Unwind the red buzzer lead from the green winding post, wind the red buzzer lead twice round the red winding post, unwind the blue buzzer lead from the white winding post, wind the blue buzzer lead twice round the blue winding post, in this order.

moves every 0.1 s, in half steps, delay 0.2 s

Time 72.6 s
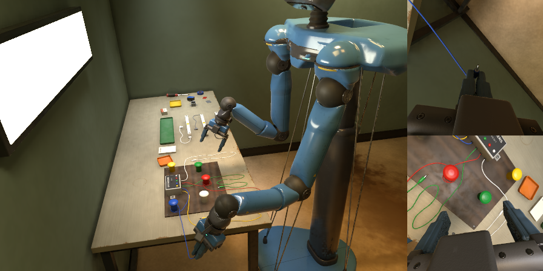C527 R497692589457590494417464543094e586685602 L482712436453588499561531427007e576678478

L533470471502494500500
L536468486500496500500
L535468509
L531472532498500498500
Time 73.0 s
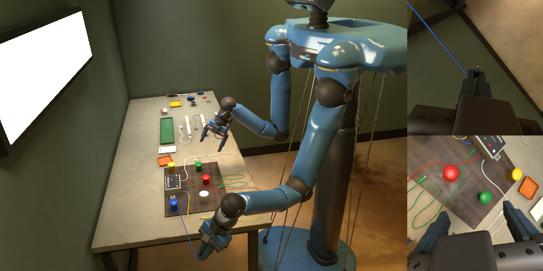C527 R497692589457590494417464543094e586685602 L488706429453588497564532430007e577678476

L527480550498502498500
L526486566496504499500
L526488576496506499500
L530490584498506498500
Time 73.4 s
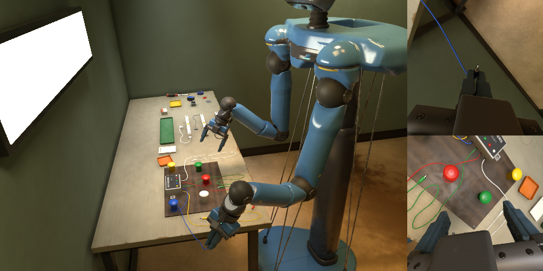C527 R497692589457590494417464543094e586685602 L495700437453588496563530429007e582681480

L531494588
L533498589
L537502588502498498500
L541506587
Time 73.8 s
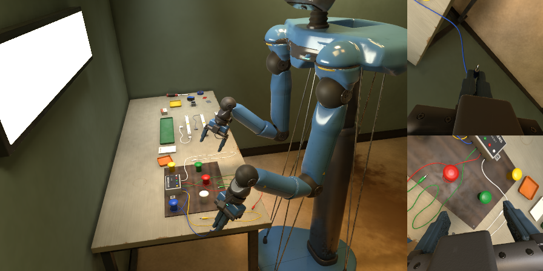C527 R497692589457590494417464543094e586685602 L502699456454589495561528426007e591684489

L543510585
L544516583500502500500
L546522580
L545530576
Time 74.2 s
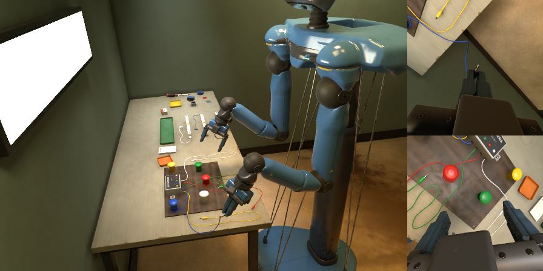C527 R497692589457590494417464543094e586685602 L511700475455589495562527427007e604685496

L544538574
L543546569
L542556563
L536566554
